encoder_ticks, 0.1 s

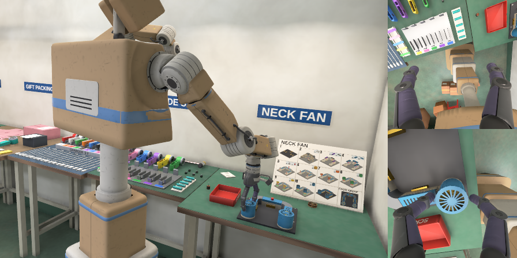R joints 37 20 -11 49 -74 -66 -109, 428 -344 59, 1 0 -100, -100 2 -1, 66, tips 0 -42 146, 0 41 147. L joints 132 6 -112 85 -77 42 -103, 392 116 458, 0 0 -100, 0 -100 0, 126, tips 0 75 146, 0 -74 147. Torso joints 661. Base. Camera -544 -776 558, 78 60 -18, 62 -78 7
2466,2277,1917,2601,1208,1294,813,66,0,-42,146,0,41,147,3546,2111,775,3020,1172,2530,871,126,0,75,146,0,-74,147,661,0,0,2048

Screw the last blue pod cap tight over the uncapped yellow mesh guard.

2496,2305,1823,2590,1189,1372,594,67,0,-42,146,0,41,147,3546,2111,775,3020,1171,2530,871,126,0,75,146,0,-74,147,661,0,0,2048
